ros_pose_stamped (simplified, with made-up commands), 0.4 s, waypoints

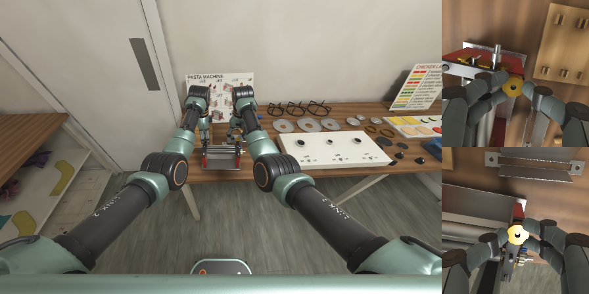R 655 -80 131, 0 0 -100, 24 -97 0, 14, tips 0 -16 145, 12 16 146, -12 16 146. L 658 81 131, 0 0 -100, 99 16 0, 15, tips 0 16 145, 12 -15 146, -12 -16 146. Base. Head 0 49. Camera 135 1 671, 65 0 -76, 0 -100 0
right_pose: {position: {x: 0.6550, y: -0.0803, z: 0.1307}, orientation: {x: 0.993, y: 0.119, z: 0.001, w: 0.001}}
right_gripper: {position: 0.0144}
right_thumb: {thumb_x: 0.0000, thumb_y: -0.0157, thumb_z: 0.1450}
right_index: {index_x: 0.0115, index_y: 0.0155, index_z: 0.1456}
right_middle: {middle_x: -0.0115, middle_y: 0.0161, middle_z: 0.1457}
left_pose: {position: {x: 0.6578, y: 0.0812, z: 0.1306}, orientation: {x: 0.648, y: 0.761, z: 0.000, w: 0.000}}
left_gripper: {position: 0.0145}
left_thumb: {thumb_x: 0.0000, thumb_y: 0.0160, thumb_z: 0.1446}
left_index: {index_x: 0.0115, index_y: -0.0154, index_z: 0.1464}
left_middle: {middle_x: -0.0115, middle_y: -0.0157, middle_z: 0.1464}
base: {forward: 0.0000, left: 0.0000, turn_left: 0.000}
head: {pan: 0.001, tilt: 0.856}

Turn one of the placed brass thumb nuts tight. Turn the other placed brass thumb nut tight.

right_pose: {position: {x: 0.6562, y: -0.0811, z: 0.1325}, orientation: {x: 0.942, y: -0.337, z: 0.003, w: 0.001}}
right_gripper: {position: 0.0005}
right_thumb: {thumb_x: 0.0000, thumb_y: 0.0049, thumb_z: 0.1350}
right_index: {index_x: 0.0115, index_y: 0.0019, index_z: 0.1399}
right_middle: {middle_x: -0.0115, middle_y: 0.0013, middle_z: 0.1398}
left_pose: {position: {x: 0.6584, y: 0.0809, z: 0.1322}, orientation: {x: 0.715, y: 0.699, z: 0.000, w: 0.000}}
left_gripper: {position: 0.0006}
left_thumb: {thumb_x: 0.0000, thumb_y: -0.0025, thumb_z: 0.1352}
left_index: {index_x: 0.0115, index_y: 0.0008, index_z: 0.1397}
left_middle: {middle_x: -0.0115, middle_y: -0.0002, middle_z: 0.1403}
base: {forward: -0.0004, left: 0.0002, turn_left: 0.000}
head: {pan: 0.002, tilt: 0.855}
